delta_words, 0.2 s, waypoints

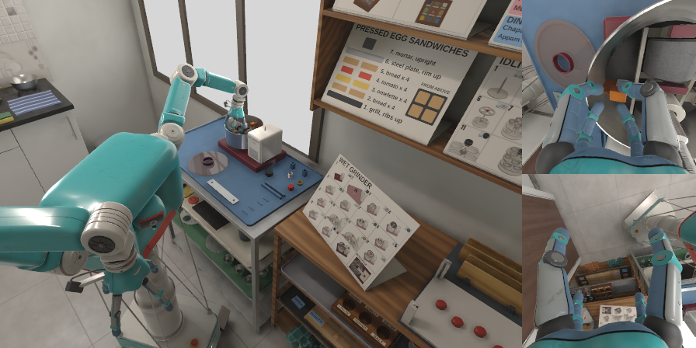R -259 639 383, 0 100 0, 26 0 96, 126, tips 0 -73 123, 72 0 123, 0 72 123, -72 0 123. L -139 893 1470, -17 97 -17, 4 18 98, 32, tips 0 26 123, 20 0 123, 0 -20 123, -26 0 123. Base. Camera 1035, 0 63 78, 100 0 0

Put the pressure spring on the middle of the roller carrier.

R left 1i500500500r500500500 L right 3 up 34 near 9 tipaway 1 ccw 1 open 9t500501500i508500501m500492500r499500500 B500500500
